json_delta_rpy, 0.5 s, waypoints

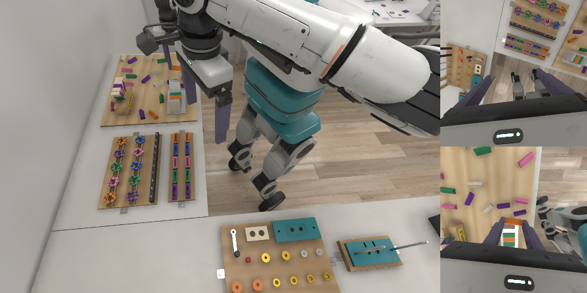R 306 -360 970, -1 -1 -100, -83 55 0, 49. L 422 123 1168, 0 0 -100, 0 -100 0, 128. Base. Camera 569 419 1532, -30 -47 -83, -86 52 2

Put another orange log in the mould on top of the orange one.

{"right": {"position": {"x": 56.5, "y": 80.4, "z": -28.2}, "rotation": {"roll": 0.6, "pitch": -0.3, "yaw": 7.3}, "grip": 0.36}, "left": {"position": {"x": 0.2, "y": 0.2, "z": -0.2}, "rotation": {"roll": -0.1, "pitch": 0.1, "yaw": 0.0}}, "base": {"forward": -0.2, "left": 0.0, "turn_left": 0.0}}
